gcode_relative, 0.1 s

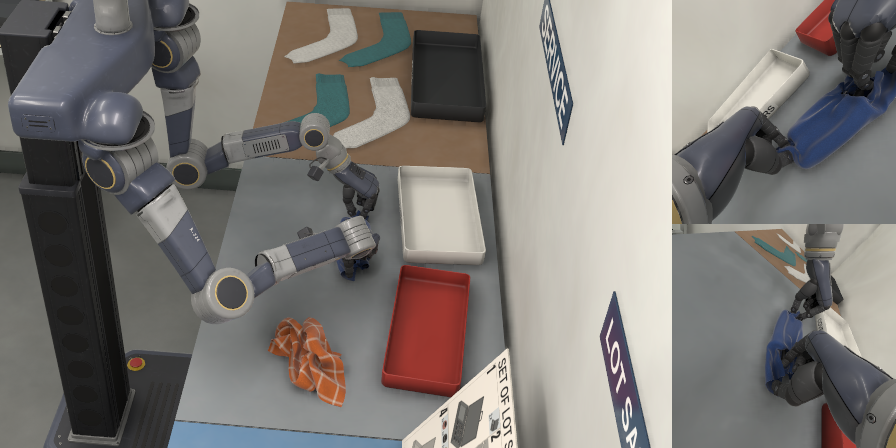R 491 12 817, 1 11 -99, 8 99 11, 13, tips 15 27 124, 15 66 125, 7 44 74, -10 40 66, -22 39 59. L 503 184 817, 2 0 -100, -98 17 -2, 0, tips 14 -36 125, 17 -51 125, 6 -45 63, -10 -43 56, -22 -42 51. Base. Camera 508 -1518 2175, -3 78 -63, 100 7 4

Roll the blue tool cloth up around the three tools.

T1 G91 G1 X0.0 Y-1.2 Z-0.2 A-0.1 B0.0 C0.7 S23.6
T1 M100 (thumb) 0.1 1.6 -0.3
